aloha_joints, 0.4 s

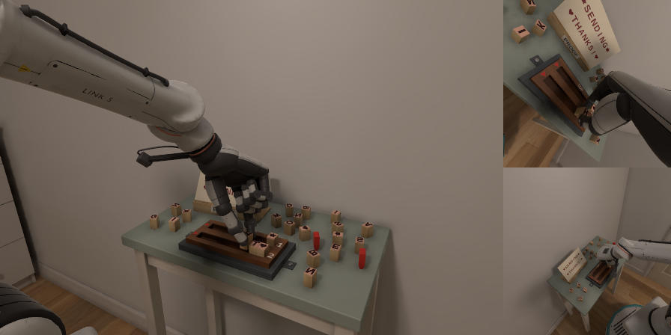R joints -20 -17 132 -38 43 -8, 479 74 884, 2 -41 -91, 90 41 -16, 6, tips 21 48 176, 22 86 178, 9 64 89, -15 61 80, -31 59 72. Torso joints 352. Base. Camera 115 -397 1238, 60 73 -33, 77 -64 -3
[-0.341, -0.296, 2.308, -0.655, 0.743, -0.134, 0.05, 0.021, 0.048, 0.176, 0.022, 0.086, 0.178, 0.009, 0.064, 0.089, -0.015, 0.061, 0.080, -0.031, 0.059, 0.072, 0.352, 0.000, 0.000, 0.000]

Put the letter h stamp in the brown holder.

[-0.340, -0.290, 2.322, -0.673, 0.712, -0.094, 0.00, 0.022, 0.057, 0.173, 0.024, 0.076, 0.175, 0.009, 0.064, 0.090, -0.015, 0.061, 0.080, -0.030, 0.059, 0.073, 0.352, 0.000, 0.000, 0.000]
